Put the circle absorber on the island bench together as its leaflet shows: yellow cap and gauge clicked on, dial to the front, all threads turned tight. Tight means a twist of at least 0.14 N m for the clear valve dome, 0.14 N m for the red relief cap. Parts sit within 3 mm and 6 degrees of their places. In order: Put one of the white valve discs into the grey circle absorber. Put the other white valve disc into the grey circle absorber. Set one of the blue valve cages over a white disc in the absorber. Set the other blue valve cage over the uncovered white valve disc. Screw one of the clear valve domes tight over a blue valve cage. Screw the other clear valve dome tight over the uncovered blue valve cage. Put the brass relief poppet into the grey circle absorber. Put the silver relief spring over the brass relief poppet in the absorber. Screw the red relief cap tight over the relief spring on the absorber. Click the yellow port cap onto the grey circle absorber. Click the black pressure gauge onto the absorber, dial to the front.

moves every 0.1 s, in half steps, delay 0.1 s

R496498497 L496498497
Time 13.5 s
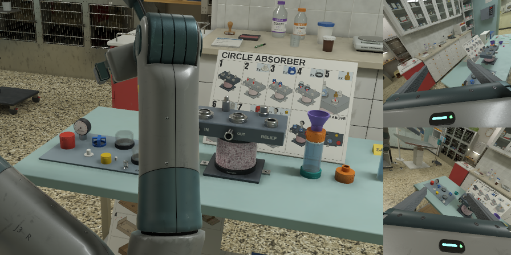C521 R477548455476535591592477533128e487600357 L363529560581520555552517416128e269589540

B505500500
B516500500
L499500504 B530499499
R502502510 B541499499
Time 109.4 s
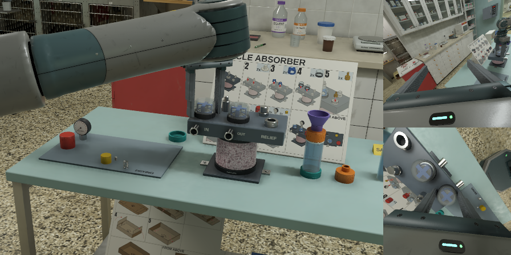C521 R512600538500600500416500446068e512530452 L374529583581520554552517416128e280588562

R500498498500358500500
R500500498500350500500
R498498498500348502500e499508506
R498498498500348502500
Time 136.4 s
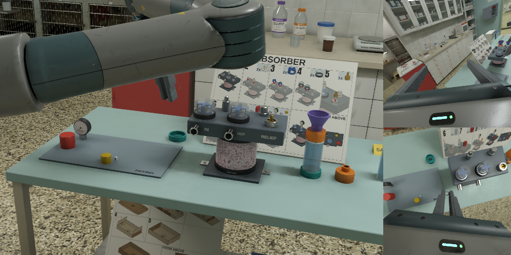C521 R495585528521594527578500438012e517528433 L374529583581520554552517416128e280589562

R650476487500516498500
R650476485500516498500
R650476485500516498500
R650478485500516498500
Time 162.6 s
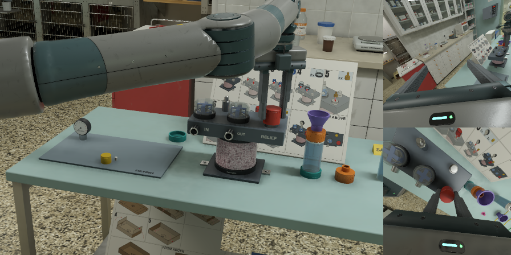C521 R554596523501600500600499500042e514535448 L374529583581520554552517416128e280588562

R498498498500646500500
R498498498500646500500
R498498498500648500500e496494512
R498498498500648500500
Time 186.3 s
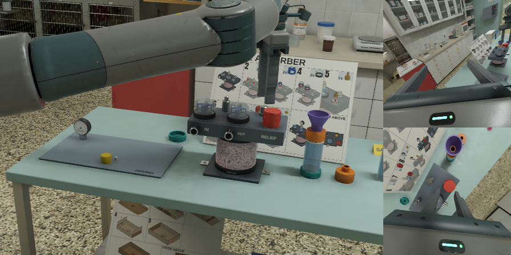C521 R545584525503600502520501402046e515529442 L374529583581520554552517416128e280588562

R357504518506472491500
R355508518505474493500
R354510517505474495500
R354510517505474495500
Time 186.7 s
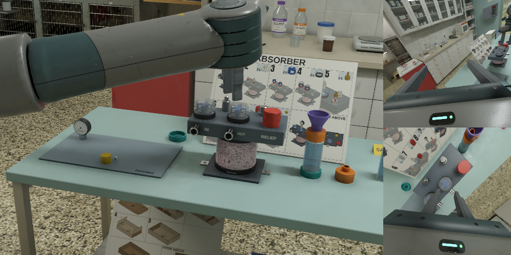C521 R523584528509599506534503406046e515529439 L374529583581520554552517416128e280589562

R354510517507474495500
R353510519507474493500e491492531
R354512517505472493500e487488543
R353512519505472493500
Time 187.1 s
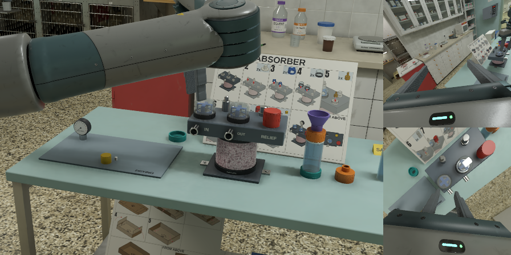C521 R503586530511599510546504411046e515529441 L374529583581520554552517416128e280589562

R354510517505472493500
R355510518505474493500
R357516518505472493500
R360526516505472493500e470494578
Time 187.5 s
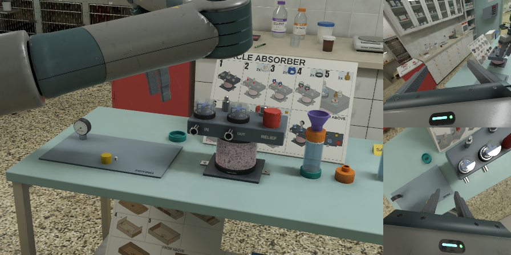C521 R480588534515598515559504419046e512527449 L374529583581520554552517416128e280588562

R366544517507470493500e467504580
R376560517507468491500e465514582
R393584514507466491500e470534574
R411602510508464489500e476550565
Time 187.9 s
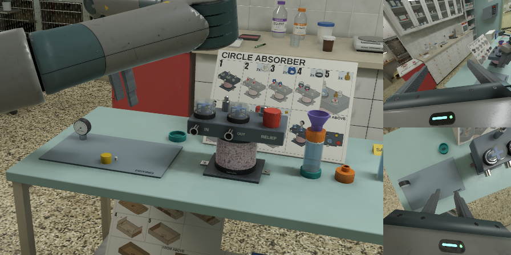C521 R456595537517596522573503432046e506528465 L373529583581520554552517416128e280589562

R436618508507466491500e482566552
R457626505507468491500e486576540
R475620502507474493500e492574525
R488606500505480495500
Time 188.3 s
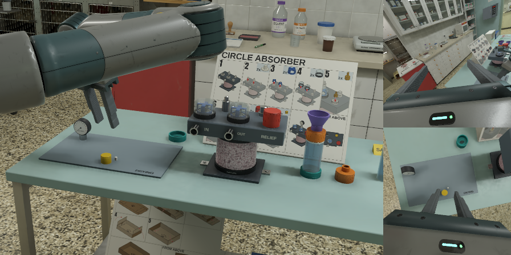C521 R446614539518594528584500446046e503538472 L373529583581520554552517416128e280588562

R494578499505486497500
R496556497
R498532498
R500518498
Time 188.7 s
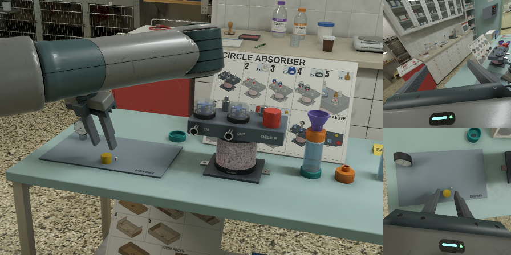C521 R445627539517593532588500453046e503545473 L373529583581520554552517416128e280588562

R500508498
R500504498
hold
hold
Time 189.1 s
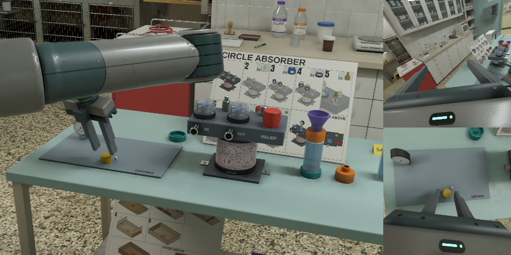C521 R445629539517593532588500453046e503546473 L373529583581520554552517416128e280588562

hold
hold
hold
R502498498
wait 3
R500508498
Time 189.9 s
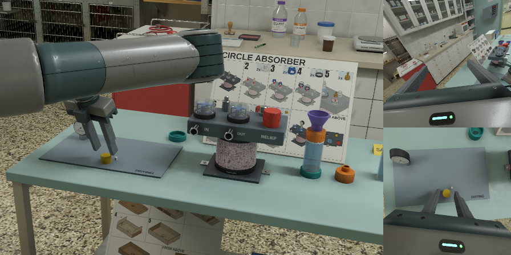C521 R446629539517593532588500453046e503546473 L373529583581520554552517416128e280588562

R500518498
R500528498
R500532498
R498530498
